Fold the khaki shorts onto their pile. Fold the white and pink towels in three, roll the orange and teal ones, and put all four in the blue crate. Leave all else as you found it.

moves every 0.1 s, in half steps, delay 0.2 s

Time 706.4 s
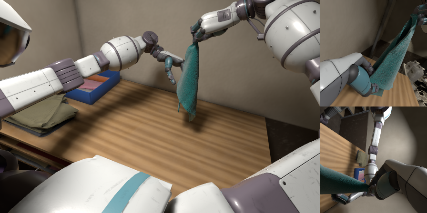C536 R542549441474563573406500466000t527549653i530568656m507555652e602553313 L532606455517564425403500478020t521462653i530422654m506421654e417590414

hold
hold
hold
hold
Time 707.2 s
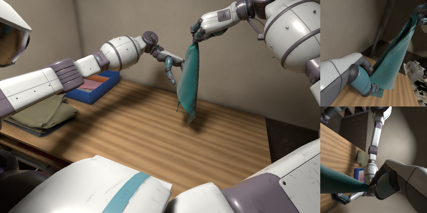C536 R542549441474563573406500466000t527549653i530568656m507555652e602553313 L532606455517564425403500478020t521462653i530422654m506421654e417590414

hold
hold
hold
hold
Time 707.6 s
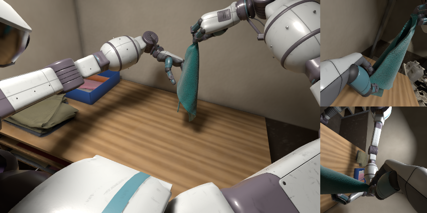C536 R542549441474563573406500466000t527549653i530568656m507555652e602553313 L532606455517564425403500478020t521462653i530422654m506421654e417590414

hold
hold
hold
L500500503t500496500i500502500m500503500
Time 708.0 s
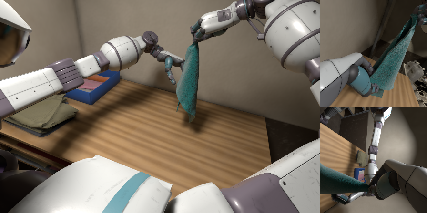C536 R542549441474563573406500466000t527549653i530568656m507555652e602553313 L532606455517564425403500478020t521462653i530422654m506421654e417590414

L500498503t500494500i500504500m500505500
L500496503t500494500
L498496504t500494500i500504500m500505500
Lt500495500i500504500m500505500
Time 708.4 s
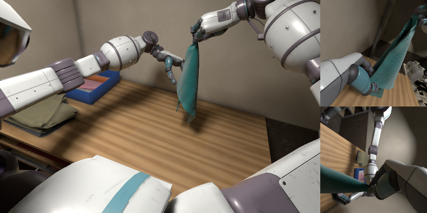C536 R542549441474563573406500466000t527549653i530568656m507555652e602553313 L532606455517564425403500478013t521458654i530424654m506425654e417590414

Lt500495500i500504500m500505500
Lt500495500i500504500m500505500
Lt500495500i500504500m500505500
Lt500494499i500505500m500505500
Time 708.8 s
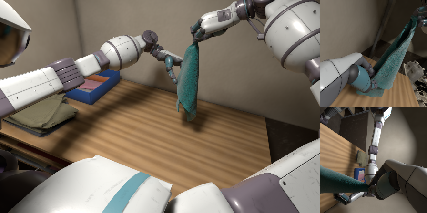C536 R542549441474563573406500466000t527549653i530568656m507555652e602553313 L532606456517564425403500478002t521452654i530429654m506430654e417589414

Lt500493499i500506500m500505500
Lt500497499i500507499m500506499
Lt500495499i500503499m500502499
Lt501481494i499512496m501506497
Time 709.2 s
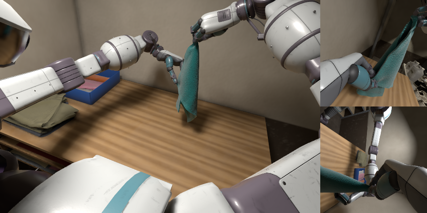C536 R542549441474563573406500466000t527549653i530568656m507555652e602553313 L532606456517564425403500478000t521451655i530431656m506434656e417589414

Lt503468488i499519492m501510495
Lt504460481i499526488m501513493
hold
hold
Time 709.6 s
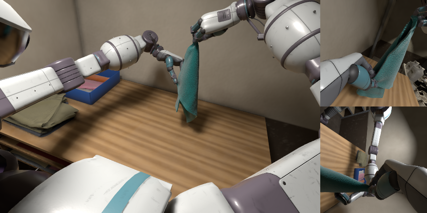C536 R542549441474563573406500466000t527549653i530568656m507555652e602553313 L532606456517564425403500478000t522451655i530432656m506435655e417589414

hold
hold
hold
hold
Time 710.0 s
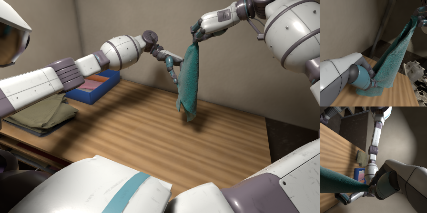C536 R542549441474563573406500466000t527549653i530568656m507555652e602553313 L532606456517564425403500478000t521450654i528432655m505437654e417589414

hold
hold
hold
hold
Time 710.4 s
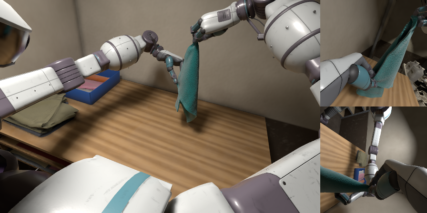C536 R542549441474563573406500466000t527549653i530568656m507555652e602553313 L532606456517564425403500478000t521450654i528432655m505437654e417589414

hold
hold
hold
hold
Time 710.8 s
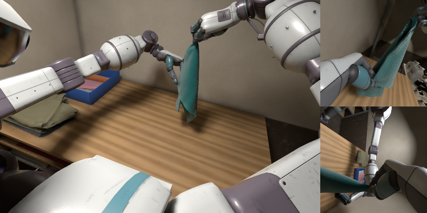C536 R542549441474563573406500466000t527549653i530568656m507555652e602553313 L532606456517564425403500478000t521450654i528432655m505437654e417589414

hold
hold
R500498500500502500500 L500498503
R500500500500504500500e502492496 L498498504
R500500503500506500500e503490493 L496498505500498500500
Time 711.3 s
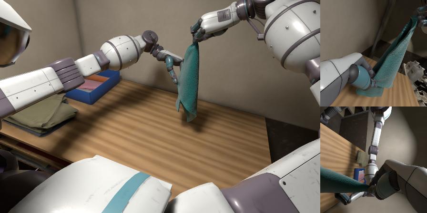C536 R542549441474563573406500467000t527549653i530568656m507555652e602553313 L532606456517564425403500478000t521450654i528432655m505437654e417589414

R501500504500510500500 L491498509502494499500
R500500507497516500500 L488494514500492497500
R500500507497520500500 L486494515500492497500
R499500508499520498500 L484494516500492497500e473498504
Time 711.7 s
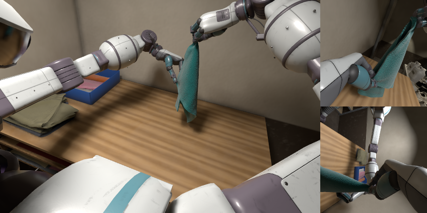C536 R542549442478563574404500472000t527549653i530568656m507555652e602552312 L531605457519565426403501475000t521450654i528432655m505437654e416589415

R500502510500522500500 L484492519500490497500
R501500512498524501500 L482490520500488497500
R501502512498524501500 L484494519500488497500
R498502511497522500500 L481494518502490499500
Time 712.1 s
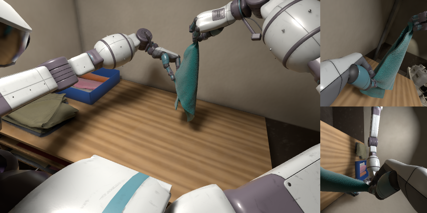C536 R543549444490564576401500488000t527549653i530568656m507555652e603550309 L528603461526564428405503469000t521450654i528432655m505437654e410589415

R498500511497522500500e500476490 L483492517502490499500
R501500512497524500500 L482490520502488499500
R501502512500524500500 L483490517502488499500
R499502513500522500500 L483488517502490499500
